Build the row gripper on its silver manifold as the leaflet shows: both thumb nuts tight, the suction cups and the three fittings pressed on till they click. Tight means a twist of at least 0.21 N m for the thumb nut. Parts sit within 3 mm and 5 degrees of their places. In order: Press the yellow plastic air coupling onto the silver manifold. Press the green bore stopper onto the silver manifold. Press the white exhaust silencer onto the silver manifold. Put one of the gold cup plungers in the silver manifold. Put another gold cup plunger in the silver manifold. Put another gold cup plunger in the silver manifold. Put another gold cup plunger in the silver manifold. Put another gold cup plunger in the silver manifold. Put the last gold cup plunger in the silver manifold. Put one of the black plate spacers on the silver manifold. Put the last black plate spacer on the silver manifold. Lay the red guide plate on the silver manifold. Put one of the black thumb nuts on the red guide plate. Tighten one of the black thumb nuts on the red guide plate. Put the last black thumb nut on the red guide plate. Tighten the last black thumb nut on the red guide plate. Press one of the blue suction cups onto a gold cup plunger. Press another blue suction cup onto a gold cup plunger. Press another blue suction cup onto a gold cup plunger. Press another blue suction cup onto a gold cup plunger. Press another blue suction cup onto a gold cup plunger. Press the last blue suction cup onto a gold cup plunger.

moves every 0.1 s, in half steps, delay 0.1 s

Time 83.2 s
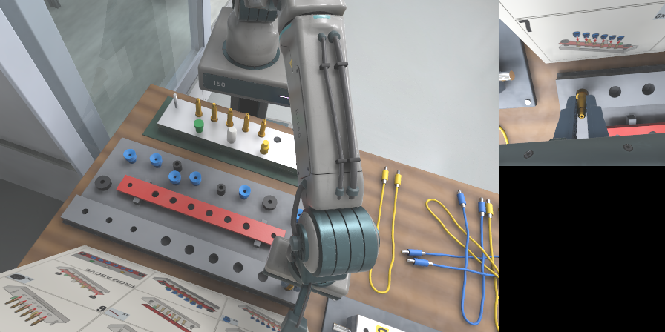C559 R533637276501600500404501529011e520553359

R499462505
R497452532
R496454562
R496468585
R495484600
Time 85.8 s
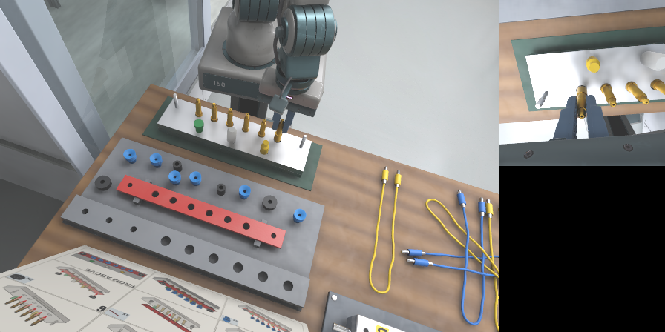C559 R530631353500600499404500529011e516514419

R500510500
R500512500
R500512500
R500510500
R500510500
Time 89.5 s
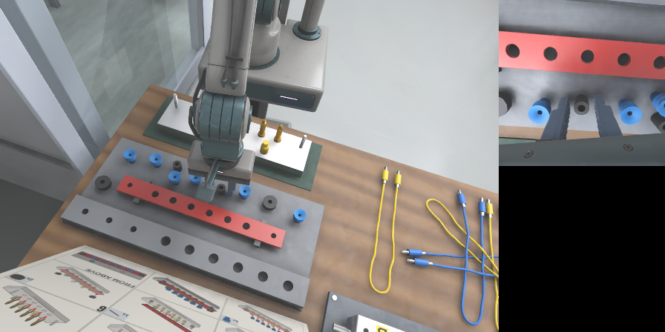C559 R500646322500600499401500513030e506527387

hold
R500500500500500500477
hold
hold
hold
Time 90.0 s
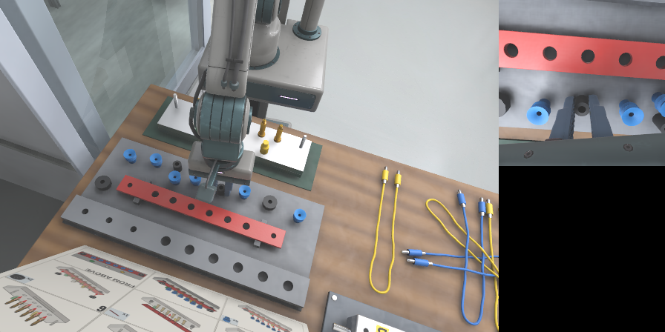C559 R500646322500600499401500513017e506527386

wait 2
R501482502500498500500
R506464503
R523448517500494500500
R545444530500492500500
R563450542500490500500
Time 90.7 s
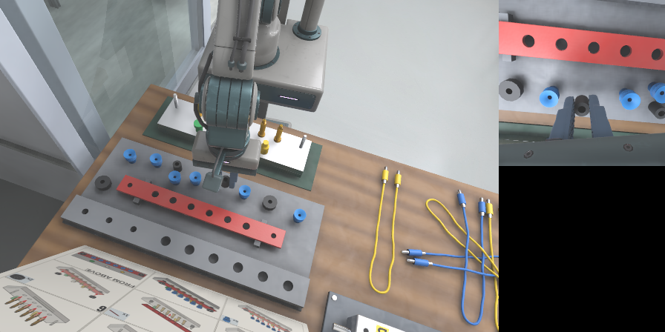C559 R504638324500600499400500510017e507524391

R576464549502490499500
R581476553502492499500
R585478555502492499500
R585478555500492500500
R582480555500492500500
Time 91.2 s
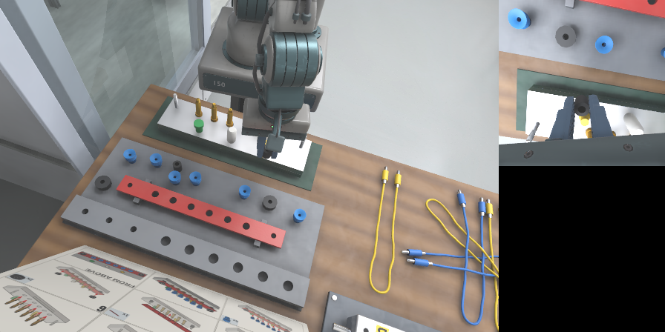C559 R524629337500600499400500502017e514517406

R577486550502492499500
R570490545502490499500
R551500533
R531508522
R514508508500498500500
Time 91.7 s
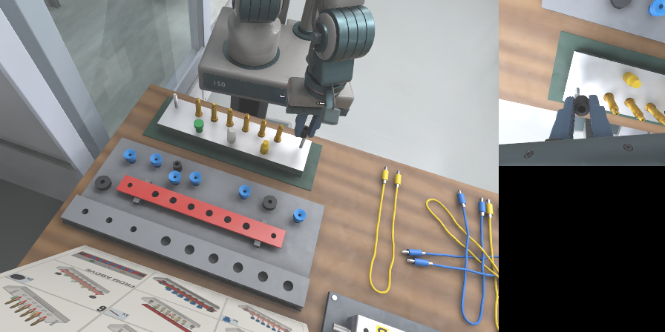C559 R542627349500600499400500495017e518515415

R504504502
hold
hold
hold
R500504500
R500508500
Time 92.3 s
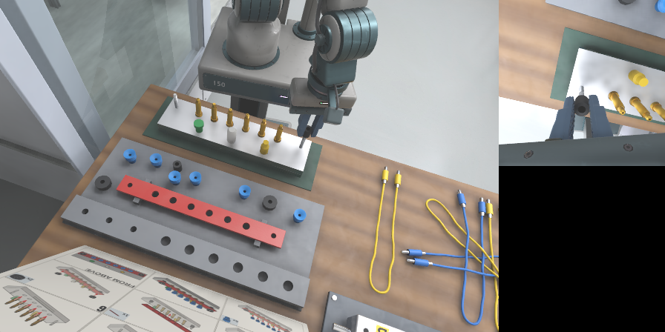C559 R543628349500600499400500494017e518515415

R500512500502500499500
R500512500
R500512500
R500512500
R500512500
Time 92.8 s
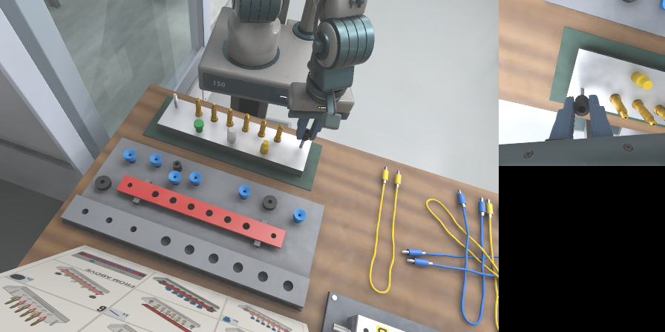C559 R543631349500600500400500494017e519515412

R500510500
R500510500
R500510500
R500512500
R500512500
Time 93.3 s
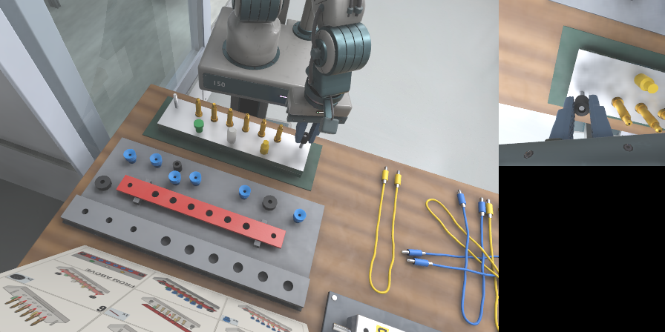C559 R543634349500600500400500494017e519516410

R500512500
R500512500
R498512501
R498512501
R500510500
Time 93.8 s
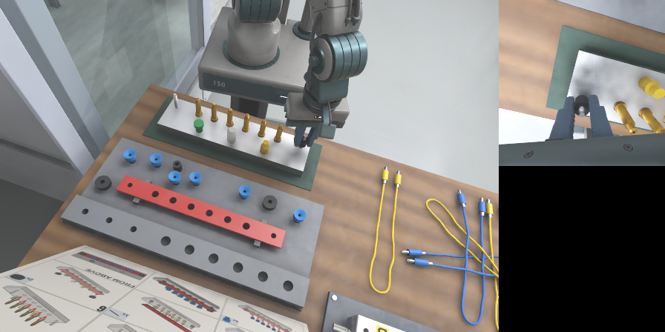C559 R543637349500600500400500494017e519517408

R500510500
R500512500
hold
hold
R500502500500500500513
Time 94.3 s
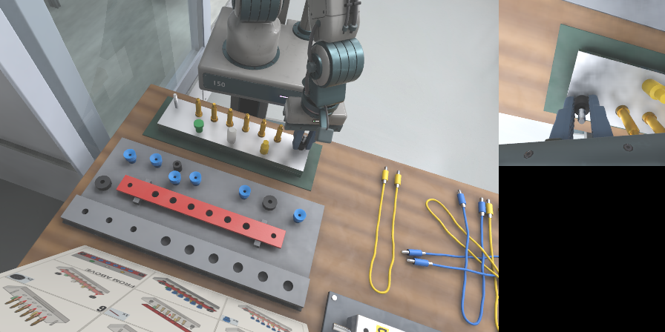C559 R543640349500600500400500494017e520517406

hold
hold
hold
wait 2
R500498500
R500482500
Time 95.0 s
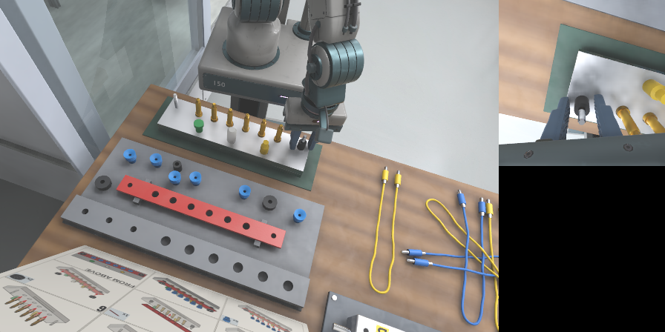C559 R543640349500600500400500494030e520517406

R500464500
R495440499500494500500
R486424496500488500500
R457438490500484500500
R423466482502482499500
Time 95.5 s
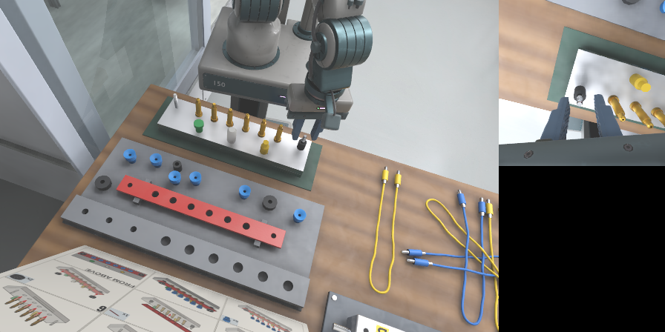C559 R542628349500600500400500490030e518515414

R403496475502482499500
R398514475500484500500
R399522477498484501500
R399524477500486500500
R399524477500486500500
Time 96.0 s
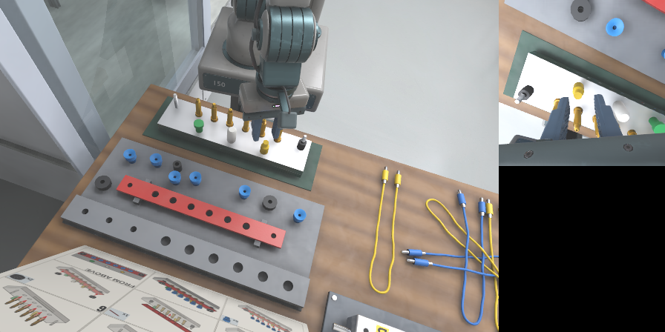C559 R518627343500600500403500475030e513515414

R399524477498486501500
R399522477498486501500
R399522477498486501500
R404524477500486500500
R415528480500484500500
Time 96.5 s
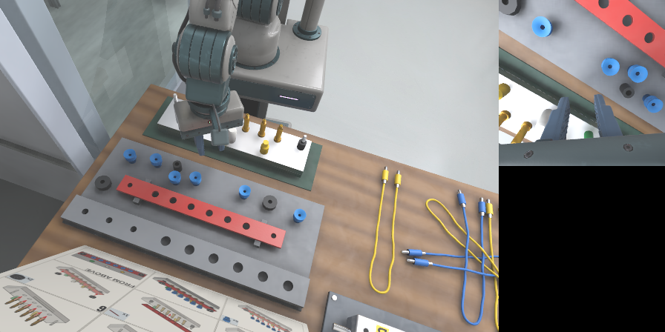C559 R491633337501600500407501462030e504518404

R437528486499488503500
R461524492499494503500
R482514497
hold
hold
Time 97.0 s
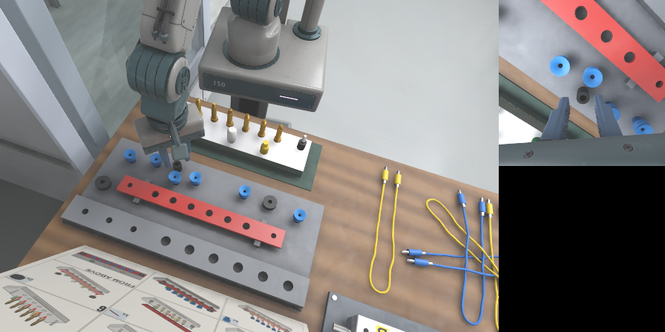C559 R476639334500600500411500454030e497522397

hold
R500500500
R500502500
R501512497
R501524497500498500500
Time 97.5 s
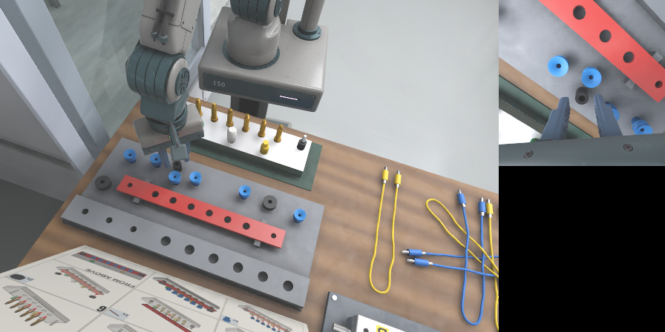C559 R476640334500600500411500455030e497522397

R501530497
R500530500
R500520500
hold
hold
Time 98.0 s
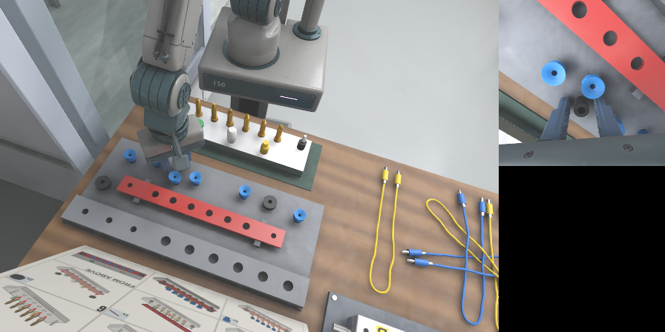C559 R476646333500600500411500454030e496525393

R500500500500500500477
R500500500
hold
hold
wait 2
R500482500500498500500
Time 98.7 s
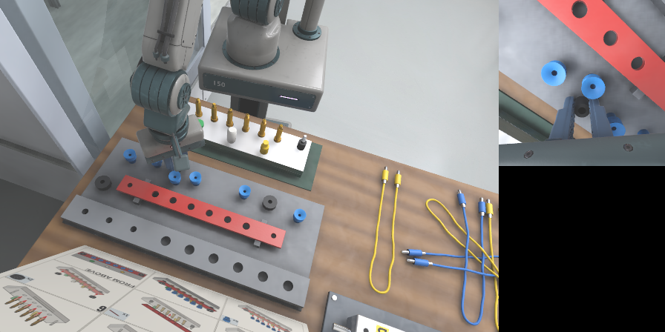C559 R476646333500600500411500454017e496525393

R499462503500496500500
R498440517500490500500
R495430535500486500500
R490440563500484500500
R487456586500482500500
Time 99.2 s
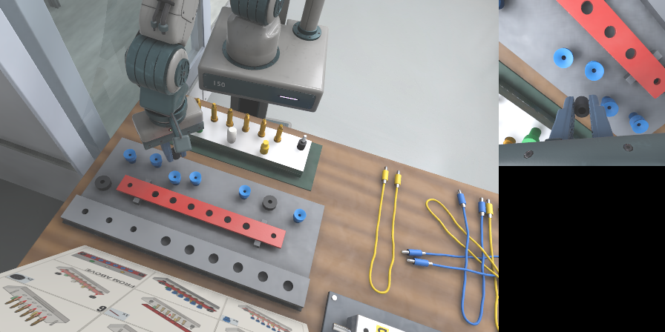C559 R476635337500600500415500448017e498520402

R486470597500484500500
R486480600502486499500
R485488596502484499500
R487492586502484499500
R493500564500488500500
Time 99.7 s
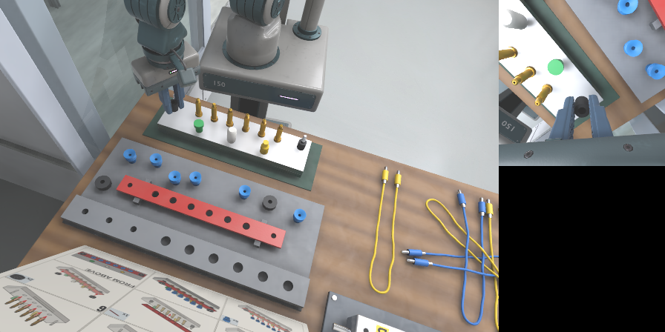C559 R472627361500600500423500436017e505513422

R495510540
R497510518
hold
hold
hold
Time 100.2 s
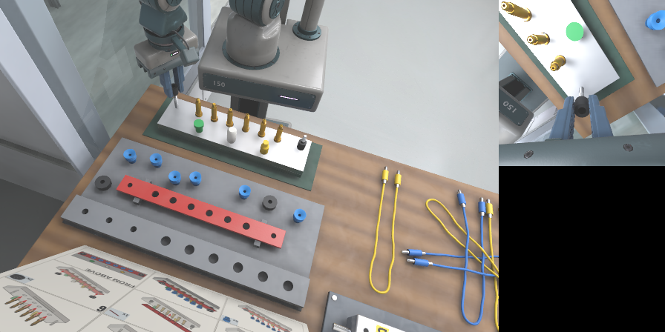C559 R471628371500600500427500432017e508512428

hold
R500504500
R500508500500498500500
R500512500
R501512502
R501512502
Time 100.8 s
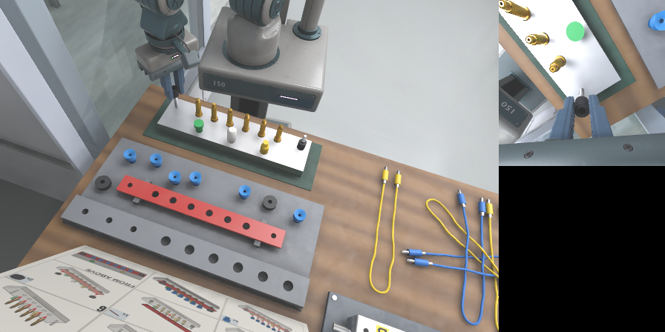C559 R471630371500600500428500431017e507513427

R500510500
R499510498
R500512500
R500512500
R500512500
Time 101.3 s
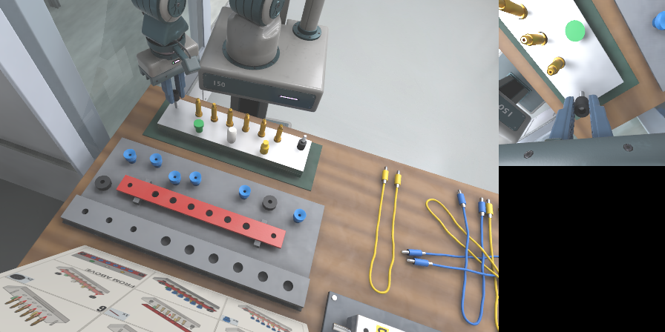C559 R471633371500600500428500431017e506513425

R500512500
R500512500
R500510500
R500510500
R500512500
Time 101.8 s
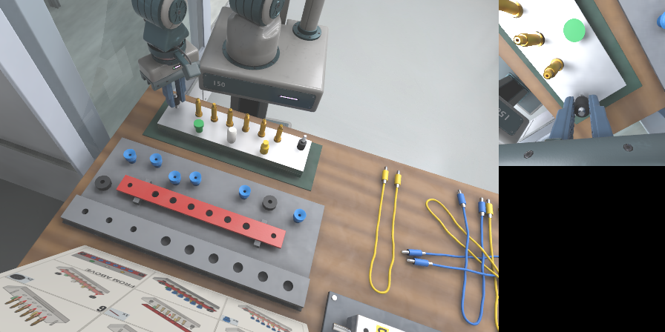C559 R471636371500600500428500431017e504513423

R500512500
R500510500
R500510500
R500512500
hold
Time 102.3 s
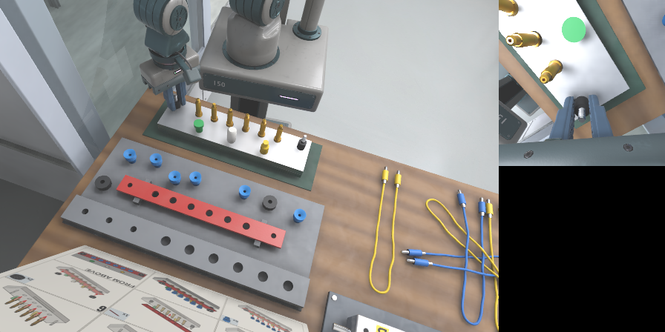C559 R471639371500600500428500431017e503514421

hold
hold
R500502500501500502513
hold
hold
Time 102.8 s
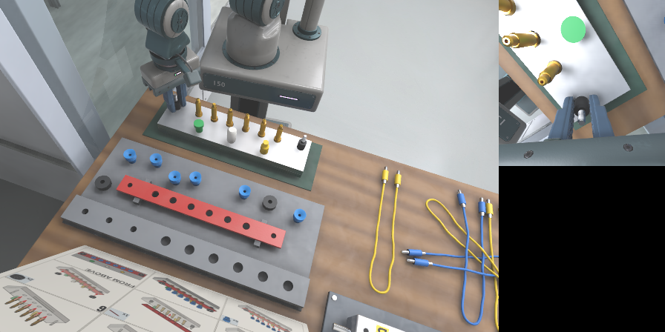C559 R471640371499600500427499431030e502514420

hold
R498498501
R500482500
R501462497499498498500
R504436491499490498500
R506422478500482500518
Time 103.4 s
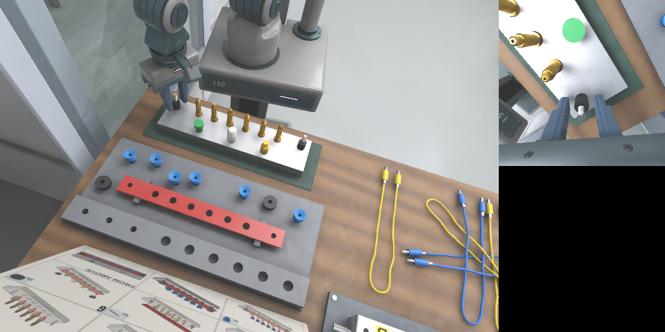C559 R471636371500600500428500431030e504513423

R512440449500476500500
R519474416502474499500
R522506393502476499500
R524522392500478500500
R523526395498480501500
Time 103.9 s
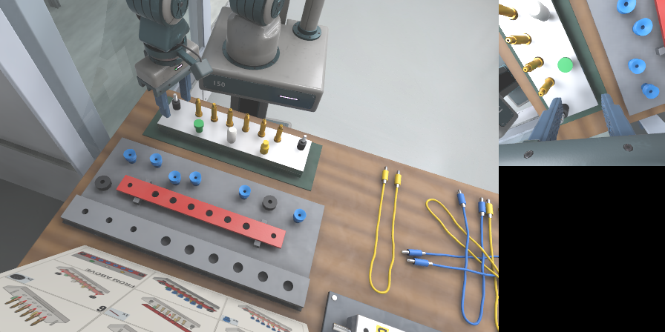C559 R475625355500600500443500418048e504514419

R523528395498480501500
R525528394499480498500
R523528395499480498500
R523528399498478501500
R521530407498478501500
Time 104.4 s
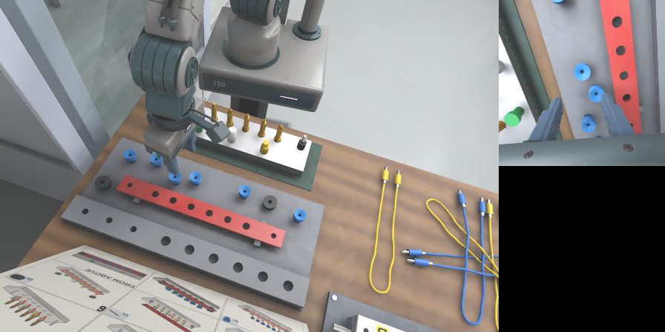C559 R481632327500600500459501409048e497522397

R515530429498484501500
R509528456500492500500
R504518479500496500500
hold
hold
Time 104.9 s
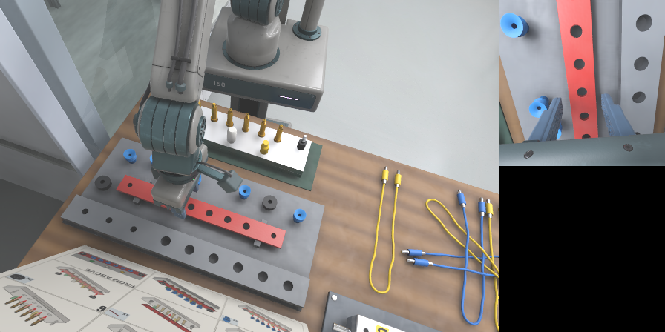C559 R485639311500600501471501404048e495531383

hold
R498514501497500499500
R497526502
R497530502
R498526501
